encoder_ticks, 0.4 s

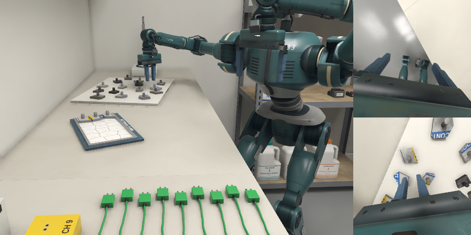R joints 93 120 -80 104 -85 102 -92, 195 -594 76, 2 6 -100, 97 -22 1, 24. L joints 126 27 -104 81 -59 98 -128, 480 129 226, 0 0 -100, 0 -100 0, 110. Torso joints 245. Base. Camera 1292 534 391, -72 -62 -31, -66 75 0
3106,3408,1141,3231,1085,3213,1003,24,3477,2353,862,2965,1372,3163,591,110,245,0,0,2048

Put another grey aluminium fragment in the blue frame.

3030,3485,1158,3256,1079,3161,906,25,3480,2352,860,2964,1374,3162,590,110,244,0,0,2048
